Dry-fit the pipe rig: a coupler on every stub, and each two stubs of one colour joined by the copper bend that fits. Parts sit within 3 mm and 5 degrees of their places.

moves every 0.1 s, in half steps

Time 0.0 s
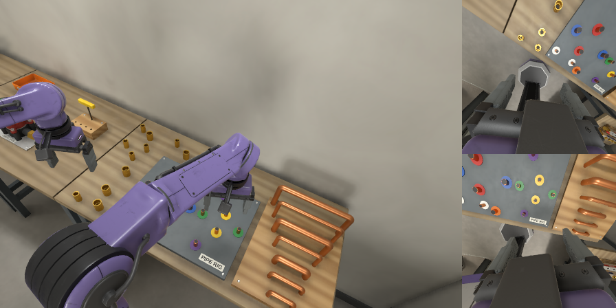C546 R518650343500600500600500497094e468581277 L411646365500600500600500497094e362590298

hold
R500496500 L500496500
R500484500e500484500 L500484500e500484500
R500468500e500468500 L500468500e500468500
R500452500e500454500 L500452500e500454500
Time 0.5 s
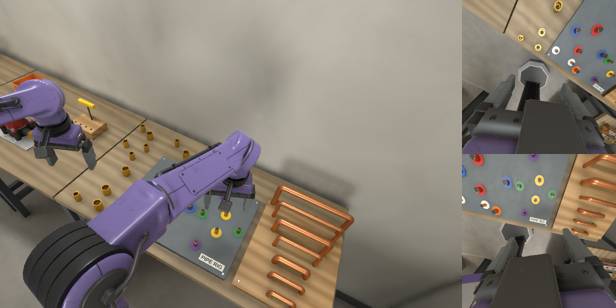C546 R518647343500600500600500497094e468579277 L411643365500600500600500497094e362588298

R499442498e501450497 L499440498e500450500
R499440498e501450497 L499440498e500450500
R500446500e499450498 L500446500e500450500
R500448500e500450500 L500450500e500450500
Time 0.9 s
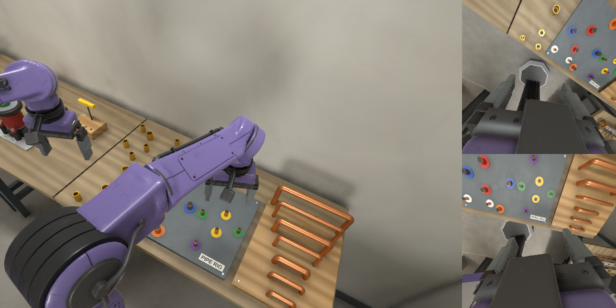C546 R518637343500600500600500497094e468570277 L411633365500600500600500497094e362578298

R500450500e500450500 L500452500e500450500
R500450500e500450500 L500452500e500450500
R500452500e500450500 L499452498e500450500
R500452500e500450500 L500450500e500450500
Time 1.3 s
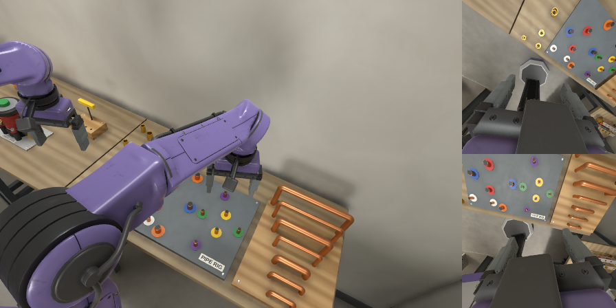C546 R518627343500600500600500497094e468560277 L411624365500600500600500497094e362569298

R500454500e500450500 L500452500e500450500
R500462500e499450503 L500462500e500450500
R500476500e499466503 L500478500e500464500
hold
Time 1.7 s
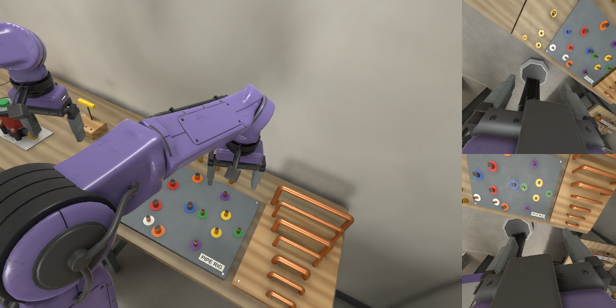C546 R518620343500600500600500497094e468552277 L411616365500600500600500497094e362560298

hold
hold
hold
hold
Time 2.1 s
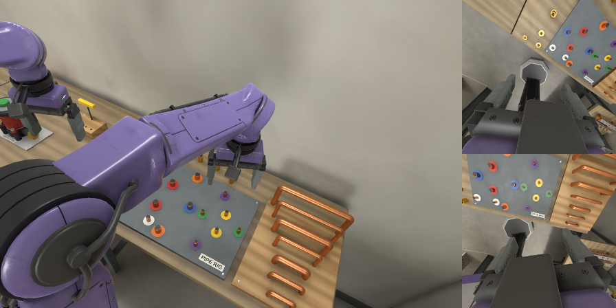C546 R518620343500600500600500497094e468551277 L411616365500600500600500497094e362560298

B501500499
B508500492
B521500479
R501502504 B535499465
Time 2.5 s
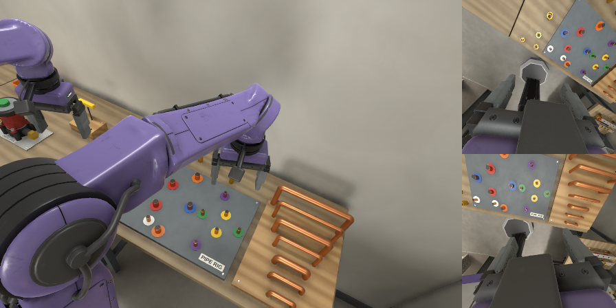C546 R522619342500600501600500493094e469551279 L416615369501600501600499493094e363560303

B546498454
R507508512 L508506514 B555497446
B561497442
B562497440
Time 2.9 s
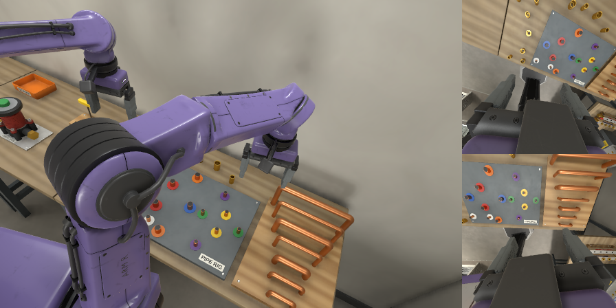C546 R543620349500600500597500475094e479551295 L444616395500600500597500475094e380560339

R502498496 B560497441
B555497445
B547498454
B536498465
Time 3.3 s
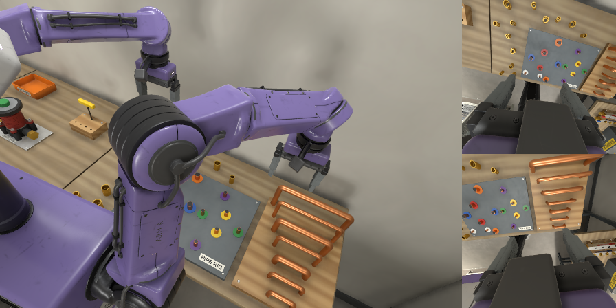C546 R558620349500600500593500462094e486551303 L466617408500600499593500462094e393560359

R495498496 B524499478
B510499492
R492494494 L490494493
hold
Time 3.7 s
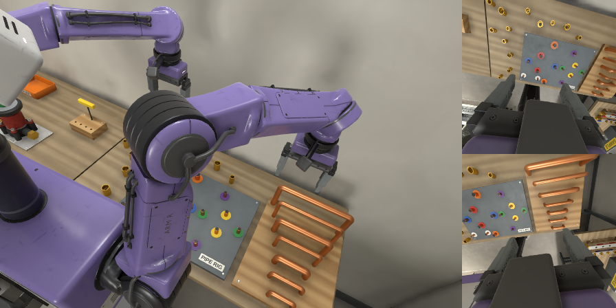C546 R560620349500600500592500460094e489551307 L470616410500600500592500460094e399560366

R495496497 L493496495
hold
hold
hold
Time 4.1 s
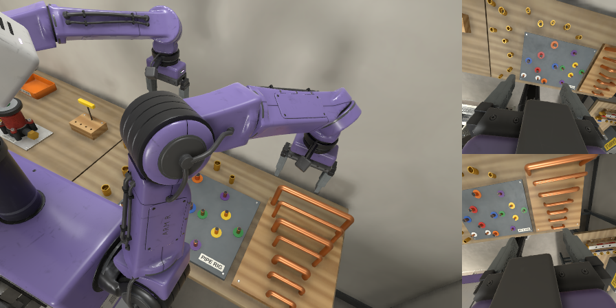C546 R561620349500600500592500460094e489551307 L470616410500600500592500460094e398560366

hold
hold
hold
hold
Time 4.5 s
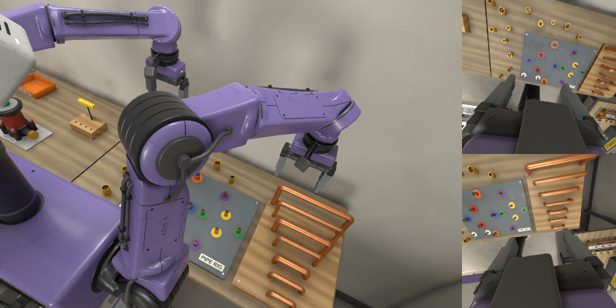C546 R560620349500600500592500460094e489551307 L469616409500600500592500460094e398560366

hold
B500500500 E502501
E519505
E548512
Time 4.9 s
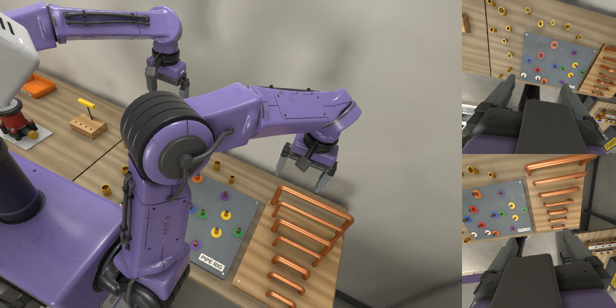C546 R560620349500600500592500460094e489551307 L470616410500600500592500460094e398560366

E579519
E598523
E596523
E573517
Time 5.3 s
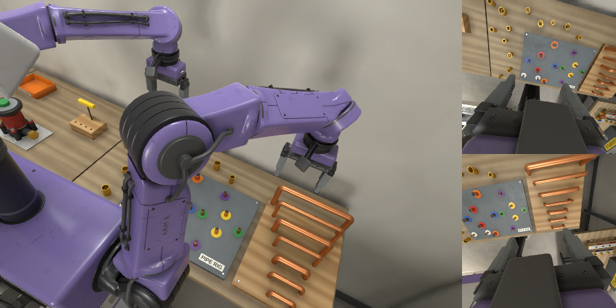C546 R560620349500600500592500460094e489551307 L470616410500600500592500460094e398560366

hold
hold
hold
hold
hold
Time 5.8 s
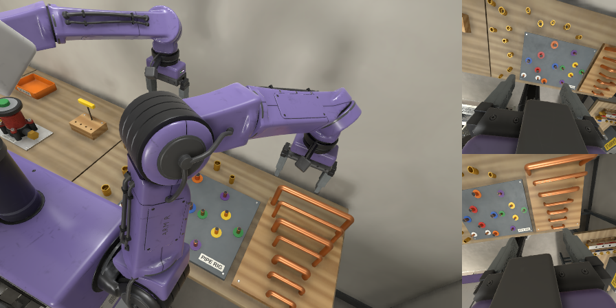C546 R560620349500600500592500460094e489551307 L470616410500600500592500460094e398560366

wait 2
R498502501
R495510504496496502500
R492524511491490504500e517504508
R484542518484482508500e531508514
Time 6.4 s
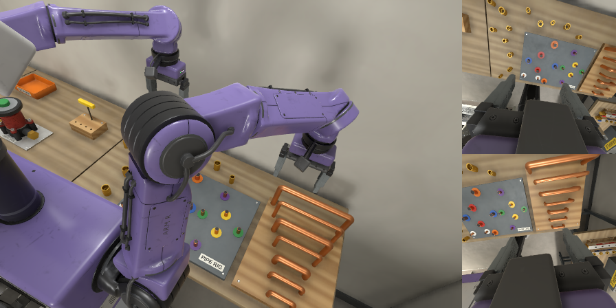C546 R559622349499600498593500462094e490552307 L470616410500600500592500460094e398560366

R477560526478476510500e543512520
R469578532474468515500e553518528
R463590538470460516500e565524534
R453598542471452518500e574532536
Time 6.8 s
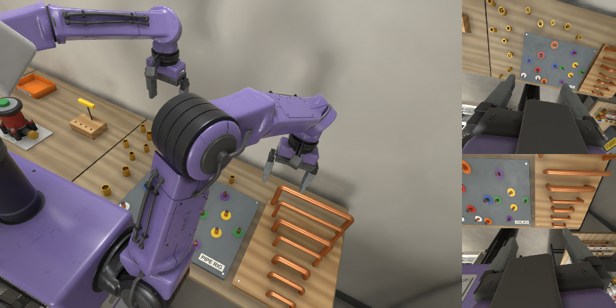C546 R554635355493598481598504480094e499555312 L470616410500600500592500460094e398560366

R449600546474448519500e582540537
R443600549476444520500e587550534
R441598552483444519500e591558532
R441590557491444518500e592568527
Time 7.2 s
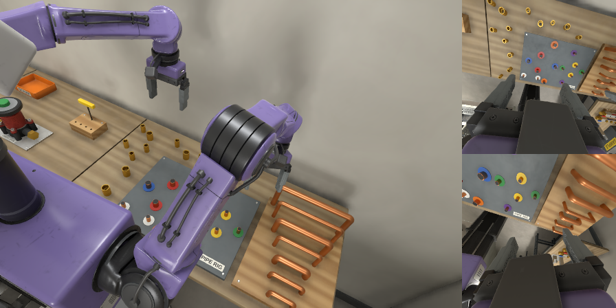C546 R544654364491592462598515513094e515564319 L470616410500600500592500460094e398560366

R443580562499446516500e592574521
R452566567508452516500e587582512
R464552568515458513500e584584505
R480538569523468511500e579586494
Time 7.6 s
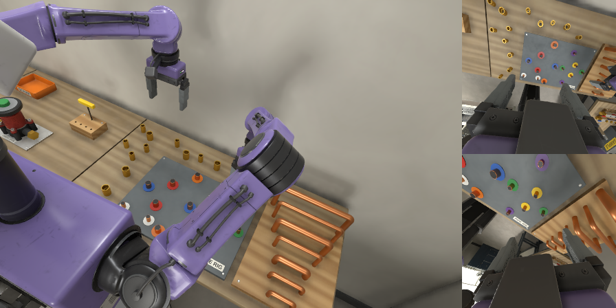C546 R535667376494592461587524544094e531578322 L470616410500600500592500460094e398560366

R497524568528476507500e575586485
R517512563531486505500e568584475
R535502554531494501500e559578470
R553496546530502499500e550572465
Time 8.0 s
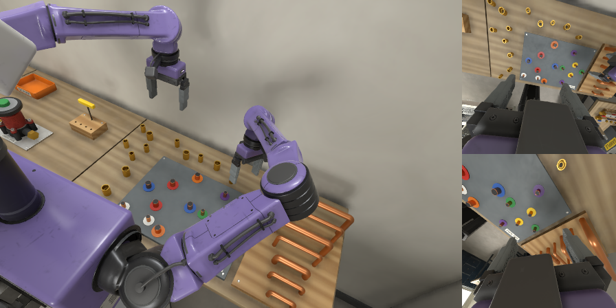C546 R537670388495597477580518557094e543593319 L470616410500600500592500460094e398560366

R563492534529508495500e542564462
R569490525525512492500e535556461
R569488514521512492500e528546465
R562488506517512494500e521536470
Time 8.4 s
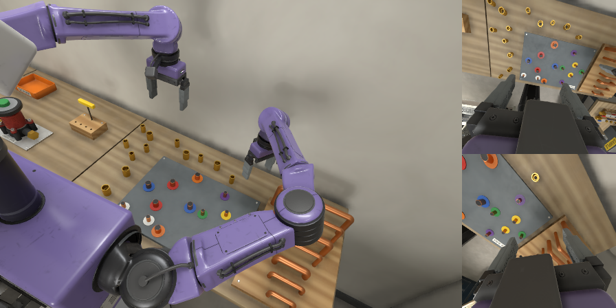C546 R551668393498600495584505553094e551606311 L470616410500600500592500460094e398560366

R554490501513510494500e515526475
R538494500509508496500e510520484
R520496500
hold
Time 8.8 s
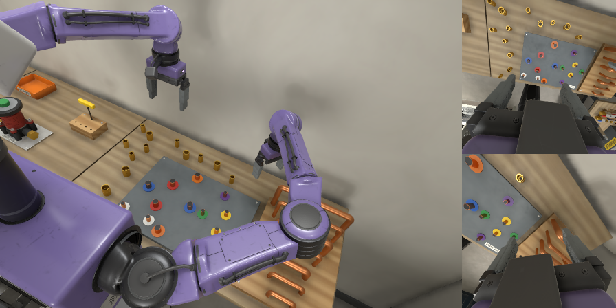C546 R557667393500600500587500550094e552608309 L470616410500600500592500460094e398560366

hold
hold
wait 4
L498500501
L493506503498502501500
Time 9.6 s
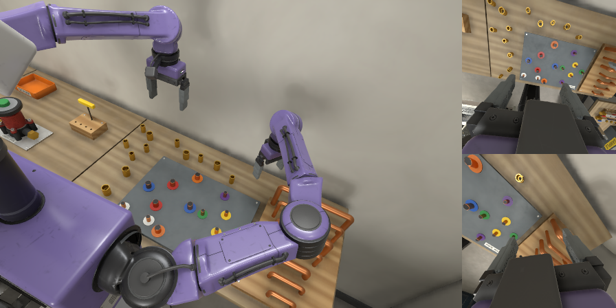C546 R557667393500600500587500550094e552608309 L470616410500600500592500460094e398560366

L481514507495504503500e484502518
L467528514491506504500e472506535
L451542519489510505500e460510550
L436554524486514507500e446518563
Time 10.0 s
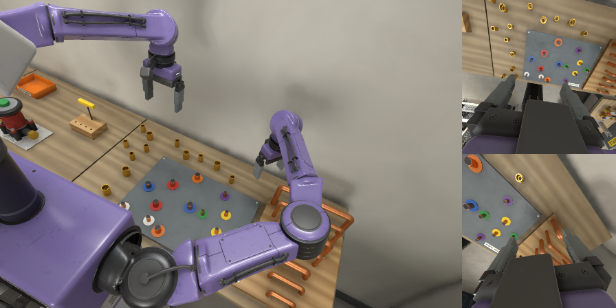C546 R557667393500600500587500550094e552608309 L465621412498600495590500456094e394561371

L424564523484520508500e433526574
L414572523484524508500e421538581
L408578521485528505500e411548582
L406582520487530502500e401562580
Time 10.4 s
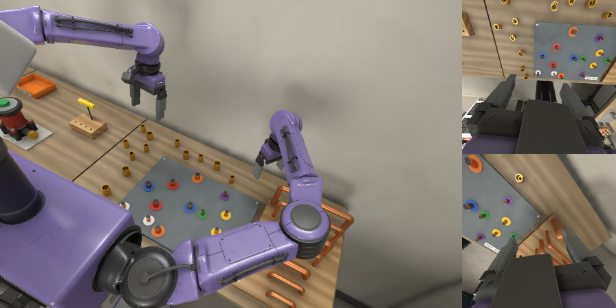C546 R557667393500600500587500550094e552608309 L450633416492599486583498444094e380567385

L403584519490530498500e394574575
L403584519493530494500e387584565
L405580519498528492500e385590552
L408574517503526492500e386592536
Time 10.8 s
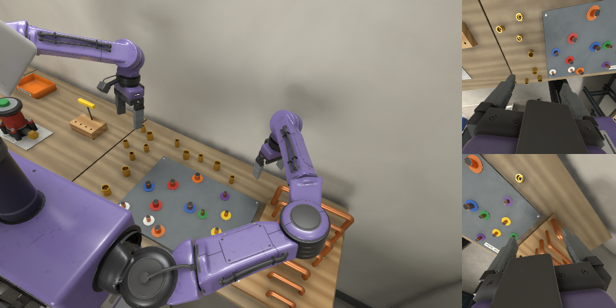C546 R557667393500600500587500550094e552608309 L432649420492598483570493429094e360582398

L413568517508524489500e391592518
L417562517511518490500e398588504
L424552516514514491500e405580492
L432542515514510493500e419566483
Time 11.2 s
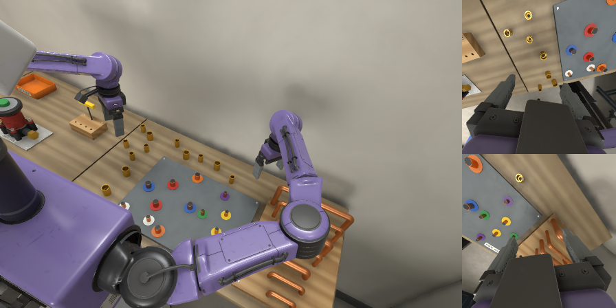C546 R557667393500600500587500550094e552608309 L417661423497599490560494420094e340598399

L440534513515508495500e430558478
R500500500 L450526511514506496500e445546477
L461518507510504498500e457534480
L473512504506502499500e473520486
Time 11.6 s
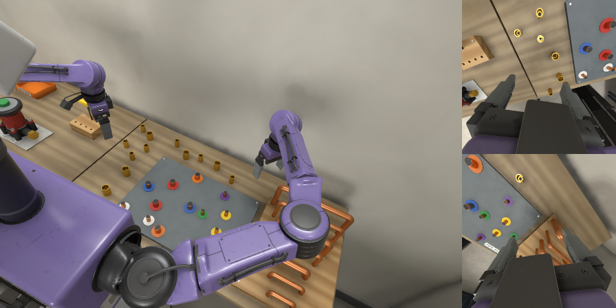C546 R557666393500600500587500550094e552608309 L406666425500600499557499418094e328608395

Le488508493
hold
hold
hold
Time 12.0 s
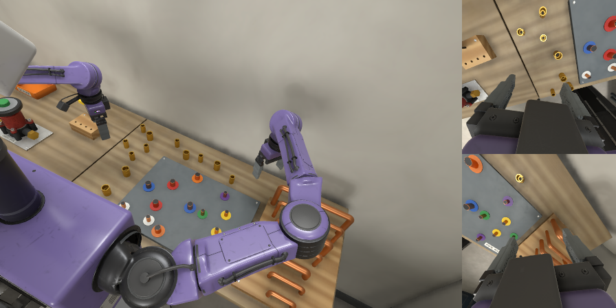C546 R557667393500600500587500550094e552608309 L405667425500600500556500417094e327608394

L500500500
R498500501500502500460 L500500500500500500460
R487508510500508500460 L504510503500496500460
R474522525503516501460 L511524508500490500460
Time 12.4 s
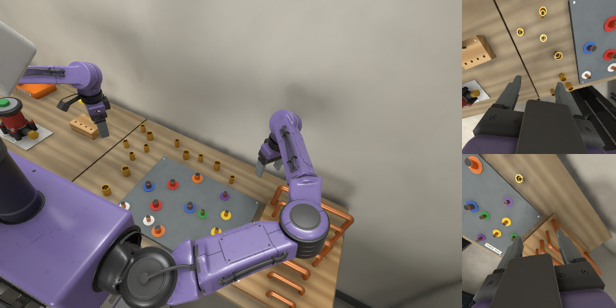C546 R556667393500600500588500548055e552608310 L405667425500600500557500418055e327608395

R458538542505526502488 L518542516500482500481
R446550554505534502500 L525556521500476500500
R439556562507540501500 L530564521500472500500
R435558564507542501500e477516555 L531568523502470499500e537520527
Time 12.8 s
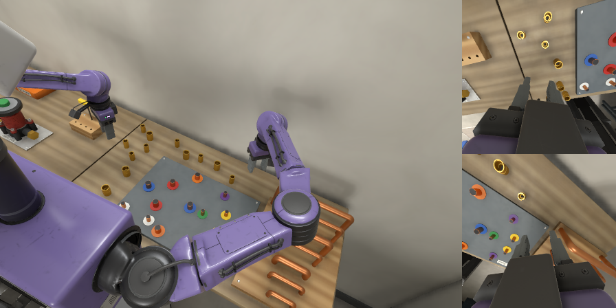C546 R547675402499600503595500530043e549609317 L410676428500600500568500426036e332609398

R435556564508540503500 L531570523502470499500
R435556564508540503500 L531570523502470499500
R437556563509540500500 L531568523502470499500
R437556563509540500500 L531568523502470499500
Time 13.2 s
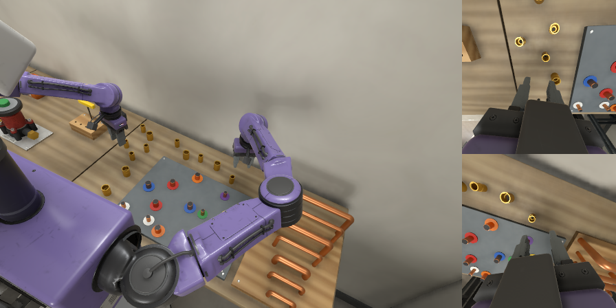C546 R536686414500600508600500505043e543612328 L415689433499600500580501441036e340613403

R437556563509540500500e459524557 L531566523499472498500
R437556563509542500500e453528560 L530564521499474498500
R437556563510542498500e447532561 L526554518502476499500e536528516
R439554562510540498500 L520542515502480499500e527524511
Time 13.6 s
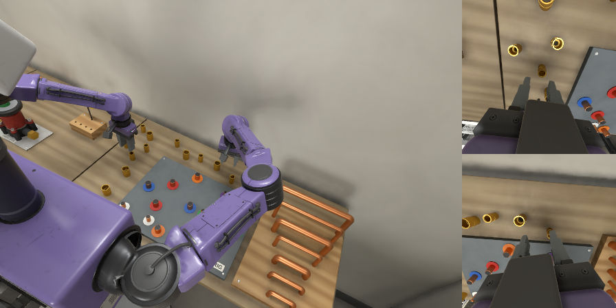C546 R524696426503599512598500478043e535616340 L421701437499600500589500455036e348617407

R446548554507534497500 L511526508e516514506
R455538546505528497500 L504512503
R472526529504520498500
L502498499
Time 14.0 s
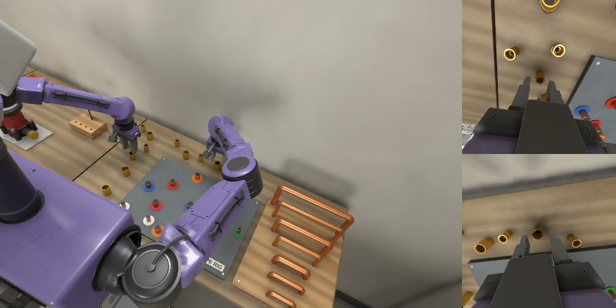C546 R515704435507599515591500459043e524622349 L422704438500600500591500460036e350618408

R497502504
hold
hold
hold
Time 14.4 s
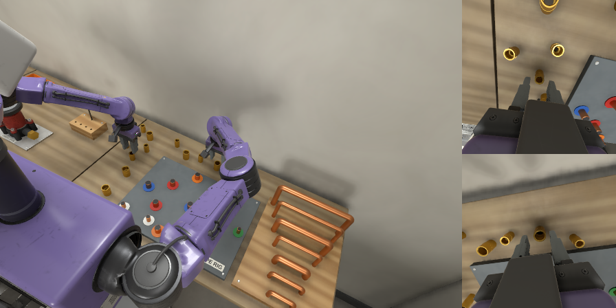C546 R515704435507599515591500459043e524622349 L422704438500600500591500460036e350618408

hold
hold
R502500499
hold
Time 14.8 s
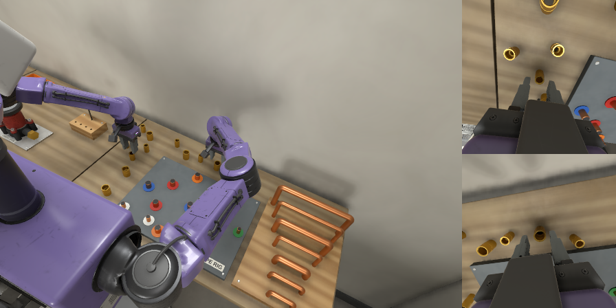C546 R515704435507599515591500459043e524622349 L422704438500600500591500460036e350618408

R502500499
hold
hold
R500524500 L499524498
R500548500 L499548498
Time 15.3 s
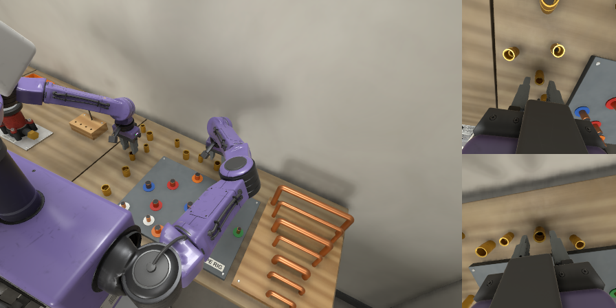C546 R515706435507599515591500459043e524622349 L422706438500600500591500460036e350619408

R499564498 L497564499
R500560500 L498562501
R499540498502500499500 L499540498e504524500
R500518500e500512496 L499518498
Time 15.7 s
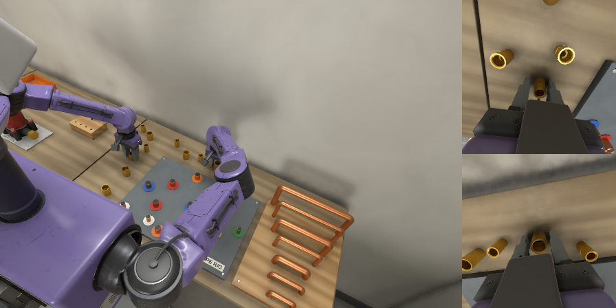C546 R516716435507599515591500459043e521628350 L422716438500600500591500459036e353623408

L499502498
R499500498500500500460 L499500498500498500464
R500498500500500500460
R500500500500500500471
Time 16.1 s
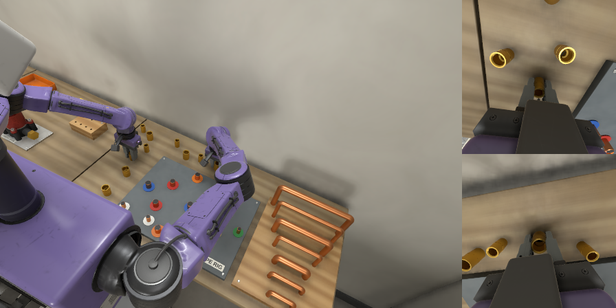C546 R515716435507598516591500459028e522628350 L422716438500600500592500460021e352625408

hold
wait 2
R500476500 L501468497
R496452497 L502438490
R487426486 L505414464
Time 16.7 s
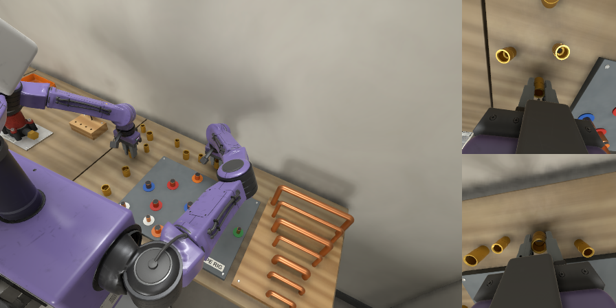C546 R515711435507598516591500459028e523626349 L422709437500600500592500460021e351622408

R472422469 L510416431500500500500
R453434452e534438473 L515442400
R440458438e531450472 L515472382
R430484431 L517494372
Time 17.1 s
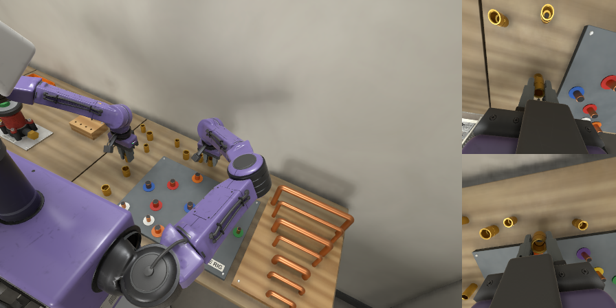C546 R506700426508598517591500459028e528615345 L424700419500600501592500460021e347615406

R430500431 L519502372e512494503
R439506441 L519504372e520496506
R454506453 L519504372e533498509
R474502473 L519504372e543494511
